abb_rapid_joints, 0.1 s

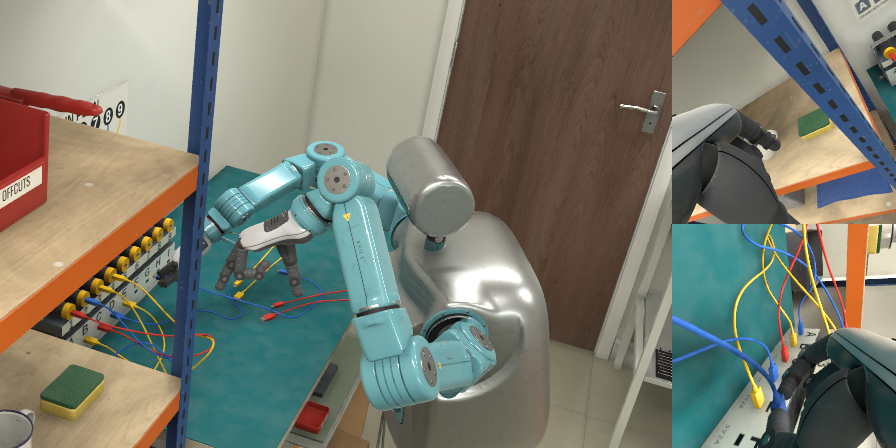R joints 111 59 -103 106 63 -33 -21, 648 -245 876, 62 -23 -75, 34 94 -1, 4, tips 18 33 106, 21 59 108, 6 46 62. L joints 139 52 -63 95 90 -115 43, 475 299 1210, 0 0 -100, -100 0 0, 72, tips 15 12 123, 16 -105 124, 6 -44 74. Torso joints 168. Base. Camera 565 1471 1938, -14 -88 -46, -99 9 14
T_ROB_R: MoveAbsJ [111.2,58.6,-103.5,106.0,63.4,-33.0,-21.1], vmax, fine, tool0;
T_ROB_R: g_MoveTo 4.3;
T_ROB_R: Set_thumb [17.8,32.9,106.5];
T_ROB_R: Set_index [21.0,58.7,108.4];
T_ROB_R: Set_middle [6.2,45.7,62.3];
T_ROB_L: MoveAbsJ [138.8,52.5,-62.6,95.5,90.2,-114.7,42.5], vmax, fine, tool0;
T_ROB_L: g_MoveTo 71.9;
T_ROB_L: Set_thumb [15.2,12.3,123.0];
T_ROB_L: Set_index [15.5,-105.4,123.8];
T_ROB_L: Set_middle [6.1,-43.8,74.3];
Set_torso [167.9];
Set_base [0.0,0.0,0.0];

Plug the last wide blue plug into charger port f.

T_ROB_R: MoveAbsJ [110.9,57.4,-103.9,101.6,67.2,-31.0,-25.9], vmax, fine, tool0;
T_ROB_R: g_MoveTo 0.0;
T_ROB_R: Set_thumb [19.8,47.9,98.5];
T_ROB_R: Set_index [22.0,42.7,98.4];
T_ROB_R: Set_middle [6.2,45.7,62.4];
T_ROB_L: g_MoveTo 72.0;
T_ROB_L: Set_thumb [15.2,12.0,123.1];
T_ROB_L: Set_index [15.9,-105.7,124.2];
T_ROB_L: Set_middle [6.1,-43.8,74.2];
Set_base [0.1,0.1,0.0];
